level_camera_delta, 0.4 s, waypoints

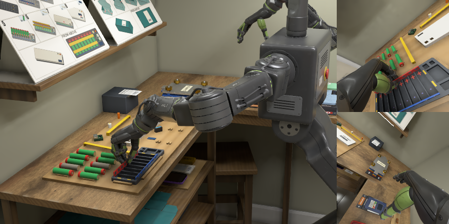R 331 454 2021, 0 100 0, -90 0 43, 96, tips 15 -12 123, 21 106 124, 4 106 125, -13 107 122, -28 104 102. L -152 684 1431, -6 100 3, 94 7 -34, 0, tips 15 -39 124, 24 -54 126, 7 -54 125, -10 -43 56, -22 -42 51. Base. Camera 721, -1 35 94, 100 3 0

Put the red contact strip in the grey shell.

R500500500 L500501500500500500516t500509501i500493500m500493500r500503506l500501504
